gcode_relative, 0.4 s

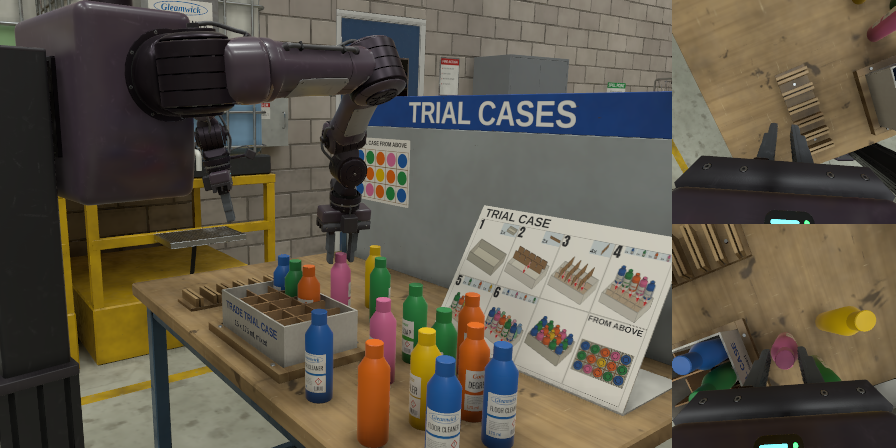R 557 17 962, 8 19 -98, 92 -39 0, 38. L 487 358 1017, 17 -12 -98, -57 -82 0, 18. Base. Camera -332 -934 1290, 66 72 -19, 74 -68 1

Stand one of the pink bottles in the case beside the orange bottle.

T1 G91 G1 X-0.1 Y-0.4 Z0.3 A0.0 B0.0 C0.0 S21.2
